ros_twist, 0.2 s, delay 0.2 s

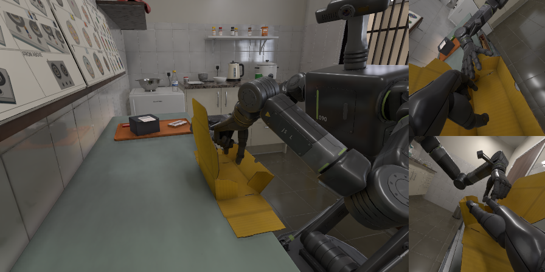R 455 -124 822, -13 63 -76, 12 77 62, 49, tips 69 88 87, 34 146 93, 6 157 97, -23 146 96, -49 123 82. L 483 12 902, 7 -2 -100, -9 100 -3, 35, tips 15 -12 125, 15 -82 126, 6 -43 74, -10 -41 66, -22 -39 60. Base. Camera 745 562 1169, -29 -90 -33, -95 31 -1

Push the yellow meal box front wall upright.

right_twist: {linear: {x: 0.000, y: 0.000, z: 0.000}, angular: {x: 0.00, y: 0.00, z: 0.00}}
right_gripper: {position: 0.049}
right_thumb: {thumb_x: 0.000, thumb_y: 0.000, thumb_z: 0.000}
right_index: {index_x: 0.000, index_y: 0.000, index_z: 0.000}
right_middle: {middle_x: 0.000, middle_y: 0.000, middle_z: 0.000}
right_ring: {ring_x: 0.000, ring_y: 0.000, ring_z: 0.000}
right_little: {little_x: 0.000, little_y: 0.000, little_z: 0.000}
left_twist: {linear: {x: -0.225, y: 0.048, z: -0.038}, angular: {x: -0.32, y: -0.13, z: 0.18}}
left_gripper: {position: 0.036}
left_thumb: {thumb_x: 0.000, thumb_y: 0.000, thumb_z: 0.000}
left_index: {index_x: 0.000, index_y: 0.000, index_z: 0.000}
left_middle: {middle_x: 0.000, middle_y: 0.000, middle_z: 0.000}
left_ring: {ring_x: 0.000, ring_y: 0.000, ring_z: 0.000}
left_little: {little_x: 0.000, little_y: 0.000, little_z: 0.000}
cmd_vel: {linear: {x: 0.000, y: 0.000}, angular: {z: 0.00}}
